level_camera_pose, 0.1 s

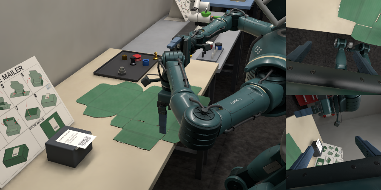R 97 477 1175, -53 9 -84, -3 -100 -9, 110. L 87 604 978, 0 100 0, 47 -1 88, 110. Base. Camera 752, 0 46 89, 100 1 0
R524619544447509416497400491110 L522651495500600500547499588110 B500500500

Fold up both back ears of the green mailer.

R517625554427511433460413530110
